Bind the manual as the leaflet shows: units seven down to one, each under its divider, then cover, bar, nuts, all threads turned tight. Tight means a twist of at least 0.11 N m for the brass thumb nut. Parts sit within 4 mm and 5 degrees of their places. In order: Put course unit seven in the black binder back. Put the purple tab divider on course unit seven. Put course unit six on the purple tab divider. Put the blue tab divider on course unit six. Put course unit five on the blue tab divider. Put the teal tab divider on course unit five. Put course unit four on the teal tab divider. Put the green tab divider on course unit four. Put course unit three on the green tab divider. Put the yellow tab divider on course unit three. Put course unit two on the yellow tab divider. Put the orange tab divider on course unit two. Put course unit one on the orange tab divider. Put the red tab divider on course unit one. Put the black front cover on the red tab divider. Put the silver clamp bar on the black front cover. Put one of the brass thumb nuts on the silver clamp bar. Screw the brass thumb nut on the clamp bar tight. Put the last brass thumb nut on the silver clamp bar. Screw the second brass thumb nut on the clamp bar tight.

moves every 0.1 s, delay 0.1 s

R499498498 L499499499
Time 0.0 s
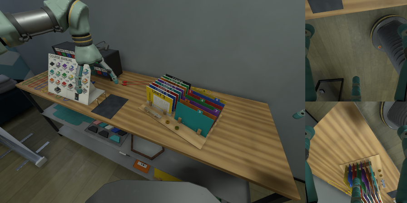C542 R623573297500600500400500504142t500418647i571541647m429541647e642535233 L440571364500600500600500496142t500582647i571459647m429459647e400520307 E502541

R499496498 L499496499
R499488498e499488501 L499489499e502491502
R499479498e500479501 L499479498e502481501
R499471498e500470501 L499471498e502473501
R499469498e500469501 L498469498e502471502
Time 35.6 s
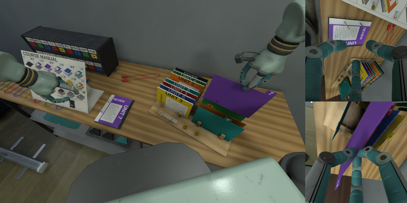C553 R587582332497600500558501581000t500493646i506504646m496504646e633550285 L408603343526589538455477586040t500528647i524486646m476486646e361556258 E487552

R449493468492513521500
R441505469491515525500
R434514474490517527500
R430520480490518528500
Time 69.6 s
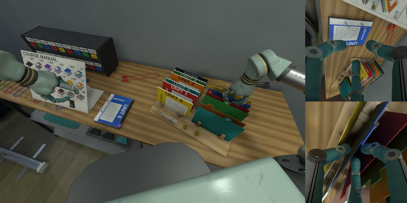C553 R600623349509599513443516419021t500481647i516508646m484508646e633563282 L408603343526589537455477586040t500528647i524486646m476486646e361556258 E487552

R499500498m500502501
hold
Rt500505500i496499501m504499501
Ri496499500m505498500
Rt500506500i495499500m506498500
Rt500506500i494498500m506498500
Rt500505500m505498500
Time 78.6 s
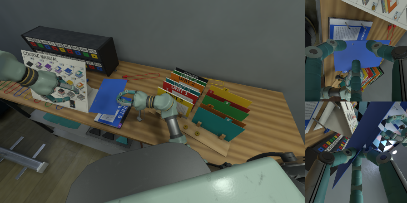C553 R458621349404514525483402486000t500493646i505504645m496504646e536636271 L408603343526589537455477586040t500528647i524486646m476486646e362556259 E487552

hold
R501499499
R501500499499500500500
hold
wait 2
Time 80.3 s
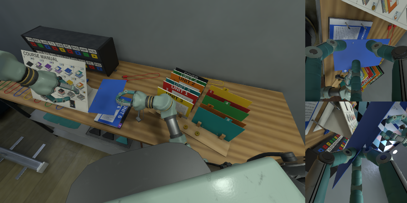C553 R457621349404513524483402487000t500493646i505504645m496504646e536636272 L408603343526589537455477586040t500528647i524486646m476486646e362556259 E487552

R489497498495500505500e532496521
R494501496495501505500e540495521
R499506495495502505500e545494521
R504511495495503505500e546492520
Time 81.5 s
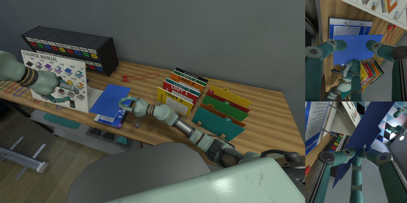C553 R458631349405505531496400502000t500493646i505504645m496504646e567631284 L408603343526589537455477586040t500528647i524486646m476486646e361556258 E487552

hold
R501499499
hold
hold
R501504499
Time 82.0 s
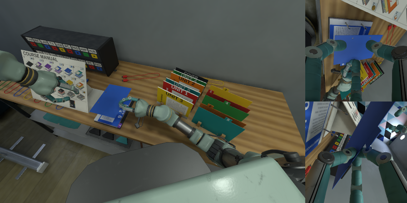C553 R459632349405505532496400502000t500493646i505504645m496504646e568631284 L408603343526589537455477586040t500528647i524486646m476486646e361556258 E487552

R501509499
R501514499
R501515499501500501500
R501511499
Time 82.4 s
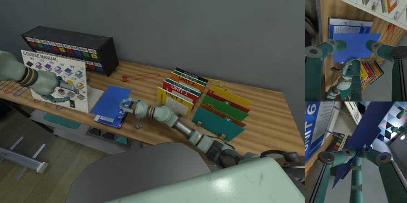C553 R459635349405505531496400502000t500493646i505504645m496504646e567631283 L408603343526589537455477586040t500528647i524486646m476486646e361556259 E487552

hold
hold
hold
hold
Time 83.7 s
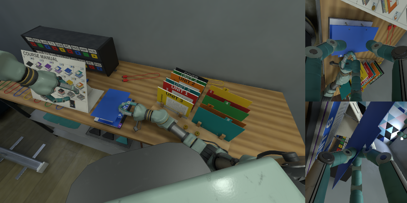C553 R456643350405504532497400501000t500493646i505504645m496504646e560634280 L408603343526589537455477586040t500528647i524486646m476486646e362556259 E487552

R499500500
R499500499
R500500498
R501500497
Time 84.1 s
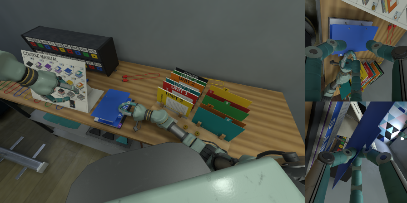C553 R455644350405504532497400502000t500493646i505504645m496504646e559634280 L408603343526589537455477586040t500528647i524486646m476486646e361556259 E487552

R502500497
hold
R503500499
R502502500
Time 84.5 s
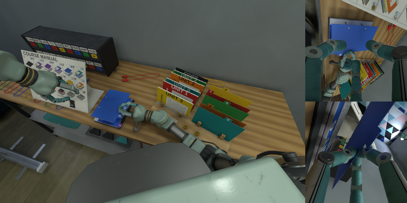C553 R455644350405504532497400502000t500493646i505504645m496504646e559634280 L408603343526589537455477586040t500528647i524486646m476486646e361556259 E487552

R501504500
R500504500
hold
hold
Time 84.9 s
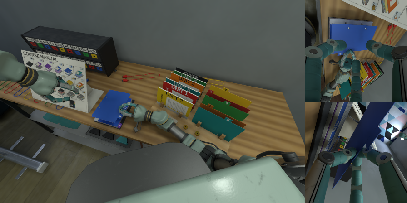C553 R455645350405504532497400502000t500493646i505504645m496504646e558634279 L408603343526589537455477586040t500528647i524486646m476486646e361556259 E487552

hold
hold
R501498499500500499500
R501498499499500498500
R500499500499500497500
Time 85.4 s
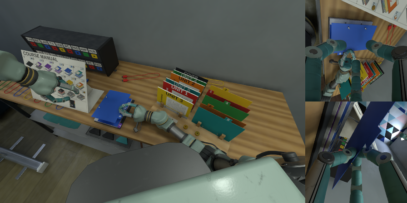C553 R455646350405504532496400502000t500493646i505504645m496504646e558634279 L408603343526589537455477586040t500528647i524486646m476486646e361556259 E487552

R500499500499500495500
R500500500498500494500
R500499500498500493500
R499500500498500492500
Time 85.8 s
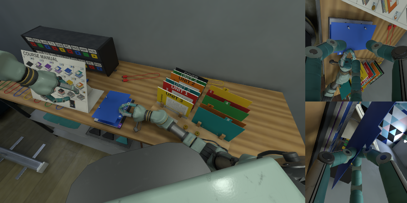C553 R455646350406509532492400503000t500493646i505504645m496504646e561633282 L408603343526589537455477586040t500528647i524486646m476486646e361556259 E487552

R499500500498500492500
R499499499498500493500
R499499499498500494500
R499499500499500495500e503493512
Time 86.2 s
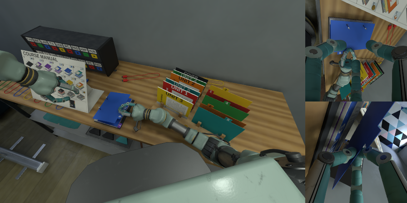C553 R455647350407518531483402505000t500493646i505504645m496504646e564630287 L408603343526589537455477586040t500528647i524486646m476486646e361556259 E487552

R500499500499500496500
hold
hold
hold
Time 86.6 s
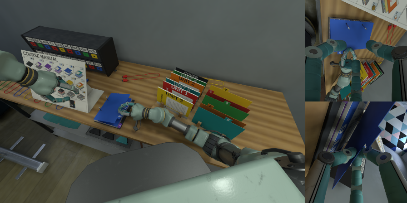C553 R454647351408523531478403507000t500493646i505504645m496504646e565628290 L408603343526589537455477586040t500528647i524486646m476486646e361556258 E487552

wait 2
R502498499t500516491i481488486m520488485
Rt500499500i499500500m501500500
R502498498t500499500i501501500m499501500
R503498498t500498500i502501500m498501500
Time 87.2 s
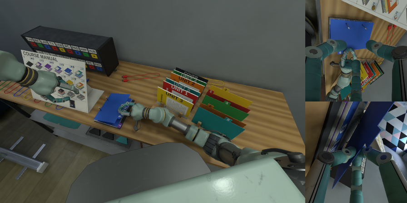C553 R454647351408523531478403507000t500491646i506505646m495505647e565628290 L408603343526589537455477586040t500528647i524486646m476486646e361556259 E487552

R503498498t500498499i502501499m498501499
R505497498t500493499i506503499m493504499
R509496496t500489500i508504500m491504500
R514494495i508504501m491504501
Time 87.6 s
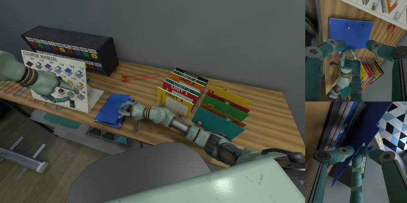C553 R455647350408523531478403507009t500486646i510507645m490507646e566628290 L408603343526589537455477586040t500528647i524486646m476486646e361556258 E487552

R519491493t500496501
R522487492
R522481493501500500500
R519473496502500499500t500501500i501500500
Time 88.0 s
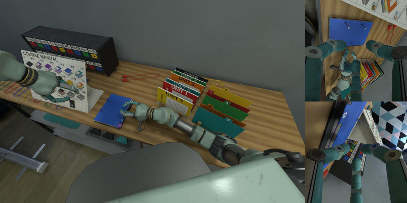C553 R461645348408523531478403507023t500479647i516510646m483510647e571628288 L408603343526589537455477586040t500528647i524486646m476486646e361556258 E487552

R512466507506500497500
R504463517511500494500
R498463531519500491500e493484531
R493464541525500488500
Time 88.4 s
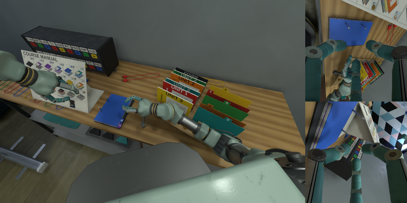C553 R464635351409524533474403500023t500480647i517510646m483510647e575627289 L408603343526589537455477586040t500528647i524486646m476486646e361556259 E487552

R491465548528499486500
R491465549530499484500
R492464548530499483500
R493463545530499482500e485466541
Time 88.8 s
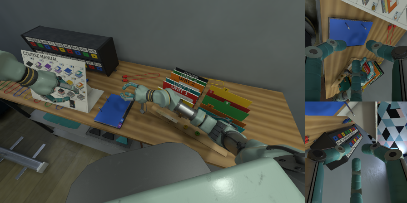C553 R462625366412527540460413471023t500480647i517510646m483510647e571620301 L408603343526589537455477586040t500528647i524486646m476486646e361556258 E487552

R493463543529498482500e487463541
R494462540528498481500e488461539
R495463536528497480500e489460536
R496464532527496480500e490459534
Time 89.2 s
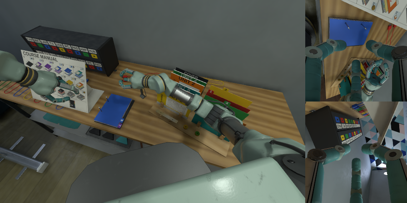C553 R459614380417531547445436446023t500480647i517510646m483510647e567609313 L408603343526589537455477586040t500528647i524486646m476486646e361556258 E487552

R497465528527495479500e492457531
R498466524526494479500e493456529
R499467521526494478500e494456526
R500469518525493478500
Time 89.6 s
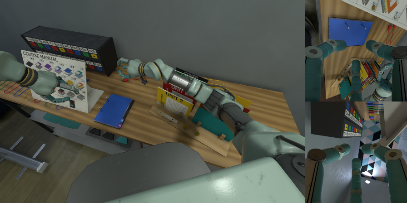C553 R458603390422535552438469428023t500480647i517510646m483510647e565597323 L408603343526589537455477586040t500528647i524486646m476486646e361556258 E487552

R501472515524492477500
R502474512524491477500
R503475509523490476500
R503477507523489476500
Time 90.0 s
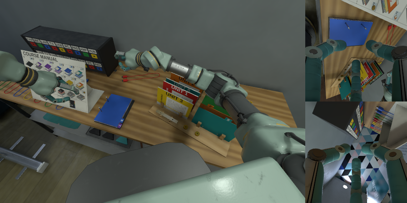C553 R458596394426539555440501420023t500480647i517510646m483510647e564583330 L408603343526589537455477586040t500528647i524486646m476486646e361556258 E487552

R504478506522489476500e499455513
R505481504521488476500
R507484503520488476500
R508487501520487475500
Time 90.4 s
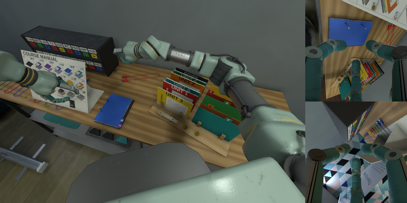C553 R459589397431544557458539418023t500480647i517510646m483510647e564569334 L408603343526589537455477586040t500528647i524486646m476486646e361556258 E487552

R510489500519486475500
R510490499519486475500
R511491498518485475500
R511492498518485474500e498463502 Le501500503
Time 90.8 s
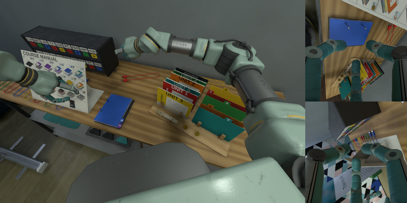C553 R462586397436551557484564425023t500480647i517510646m483510647e565557336 L408603343526589537455477586040t500528647i524486646m476486646e361556258 E487552

R513494497517485474500e497464501
R515496497516484474500e500466499
R518499496515483474500e499469499
R520501495514482474500e500471498
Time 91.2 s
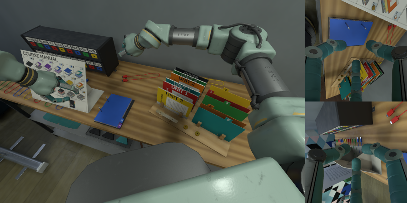C553 R465584397441558557517577438023t500480647i517510646m483510647e565546336 L408603343526589537455477586040t500528647i524486646m476486646e361555258 E487552

R521503494513482474500e501473497
R522504494512482474500e499474497
R522505494512482474500
R521505494511482475500
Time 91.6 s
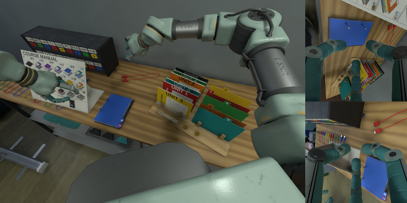C553 R472586396448566555549575456023t500480647i517510646m483510647e566536335 L408603343526589537455477586040t500528647i524486646m476486646e361555258 E487552

R515504495508487481500
hold
R504500498
hold
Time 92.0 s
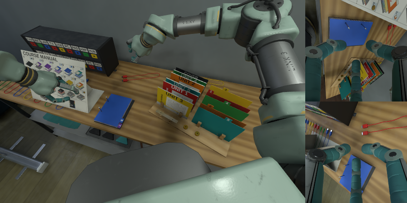C553 R476588395454571554569567471023t500480647i517510646m483510647e566530334 L408603343526589537455477586040t500528647i524486646m476486646e361555258 E487552

hold
hold
R510501496503494492500
R519505494505487484500
R528508492506481478500
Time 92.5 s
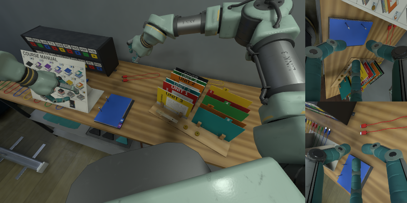C553 R477588394456572554572564473023t500480647i517510646m483510647e566530334 L408603343526589537455477586040t500528647i524486646m476486646e361555258 E487552

R533511491505479475500
R536513490504478474500
R537514489504478474500
R537514488503478474500
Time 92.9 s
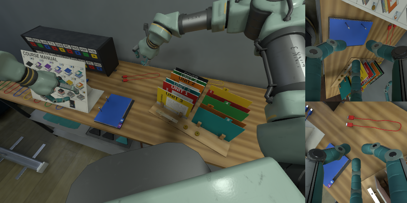C553 R488592392465580549590543495023t500480647i517510646m483510647e569525332 L408603343526589537455477586040t500528647i524486646m476486646e361555258 E487552

R538515488503478474500
R538514488502477474500
R540515486501477474500
R543514484498476476500e510498497
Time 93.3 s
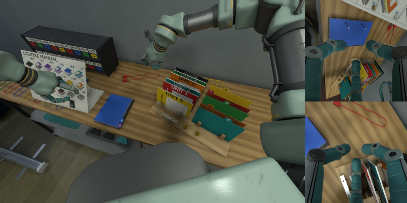C553 R500597388477587544597516520023t500480647i517510646m483510647e571520330 L408603343526589537455477586040t500528647i524486646m476486646e361555258 E487552

R546515481495476477500e516504497
R549515479492475478500e522509497
R551516478491475478500e523512497
R551515477490474478500e521510497
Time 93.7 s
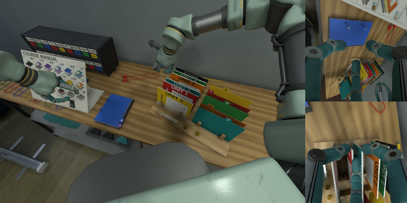C553 R514603382490593535589493544023t500480647i517510646m483510647e576519329 L408603343526589537455477586040t500528647i524486646m476486646e361555258 E487552

R550515476490474478500e519511497
R548514477490475479500e516510497
R545514478490477481500e516511497
R537511482492482485500e511509498
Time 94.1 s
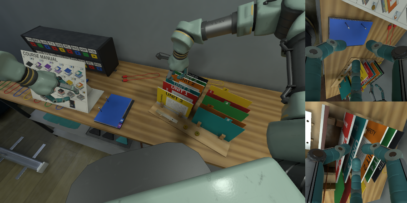C553 R530608375504597524570480569023t500480647i517510646m483510647e583522327 L408603343526589537455477586040t500528647i524486646m476486646e361555258 E487552

R528508487494487489500e507509500
R517504492497492493500e503507501
hold
hold
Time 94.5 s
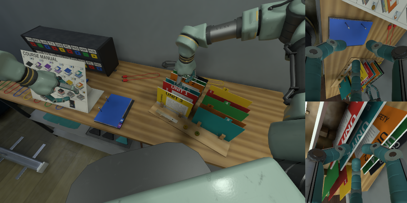C553 R539611371513597519557477579023t500480647i517510646m483510647e587525326 L408603343526589537455477586040t500528647i524486646m476486646e361555258 E487552

hold
hold
R501501500497500502500
R502503502493500504500
R505506506488501508500
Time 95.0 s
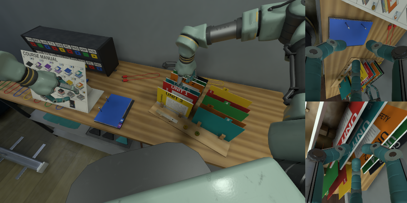C553 R539611371512598517556479580023t500480647i517510646m483510647e588525326 L408603343526589537455477586040t500528647i524486646m476486646e361555258 E487552

R507509509483501512500
R508513511480501514500
R508515511480500514500
R506517509484500512500
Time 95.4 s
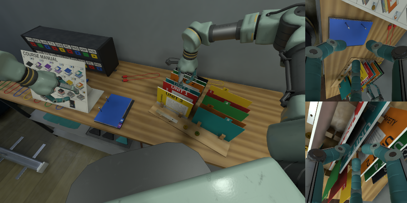C553 R541615373501600499558500581023t500480647i517510646m483510647e589531327 L408603343526589537455477586040t500528647i524486646m476486646e361555258 E487552

R504518506489500508500
R502518503494500505500
R501517500
R500513499
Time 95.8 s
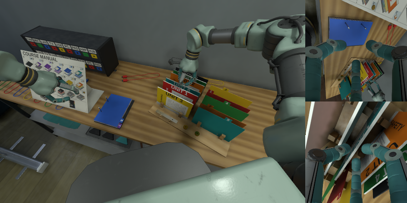C553 R542621375492599486557516580023t500480647i517510646m483510647e587538329 L408603343526589537455477586040t500528647i524486646m476486646e361555258 E487552

R500510498
hold
hold
hold
